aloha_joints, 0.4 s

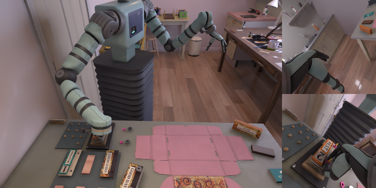R joints -23 51 10 84 125 -130 -79, 97 -508 868, -20 -7 -98, -34 94 0, 5, tips 15 26 91, 15 49 92, 6 37 57. L joints 37 3 3 104 45 -129 53, 525 184 1116, 0 0 -100, -100 0 0, 81, tips 13 10 103, 18 -89 104, 3 -90 105. Torso joints 400. Base. Camera 525 -971 1519, -34 75 -57, 92 40 -3
[0.646, 0.044, 0.058, 1.821, 0.788, -2.243, 0.921, 1.00, 0.013, 0.010, 0.103, 0.018, -0.089, 0.104, 0.003, -0.090, 0.105, -0.405, 0.882, 0.171, 1.460, 2.177, -2.274, -1.372, 0.06, 0.015, 0.026, 0.091, 0.015, 0.049, 0.092, 0.006, 0.037, 0.057, 0.400, 0.000, 0.000, 0.000]

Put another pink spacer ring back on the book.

[0.646, 0.044, 0.058, 1.821, 0.788, -2.244, 0.921, 1.00, 0.013, 0.010, 0.103, 0.018, -0.089, 0.104, 0.003, -0.090, 0.105, -0.405, 0.881, 0.172, 1.458, 2.175, -2.273, -1.374, 0.11, 0.015, 0.023, 0.091, 0.015, 0.052, 0.092, 0.006, 0.037, 0.056, 0.400, 0.000, 0.000, 0.000]
